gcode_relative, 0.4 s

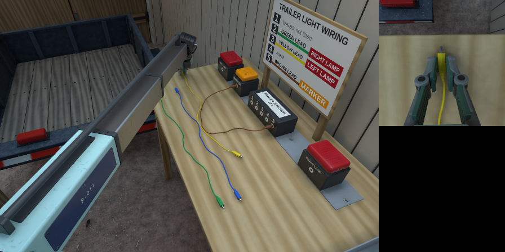R 1156 -11 870, 34 22 -91, 55 -83 0, 13. Base. Camera 2 -325 1592, 71 18 -68, 22 -98 -3

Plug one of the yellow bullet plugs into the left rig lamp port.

G91 G1 X0.3 Y-2.9 Z19.6 A0.7 B0.4 C-4.0 S0.0
